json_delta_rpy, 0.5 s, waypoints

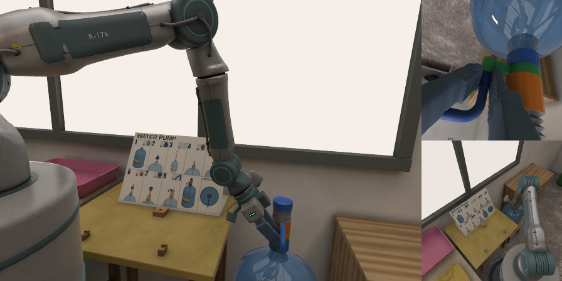R 508 -425 54, 19 -59 -78, 96 28 3, 15. Base. Camera -159 -501 465, 90 39 -21, 41 -91 3

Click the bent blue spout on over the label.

{"arm": {"position": {"x": -0.6, "y": 0.6, "z": -6.5}, "rotation": {"roll": 0.2, "pitch": 0.1, "yaw": 0.5}, "grip": 0.09}}
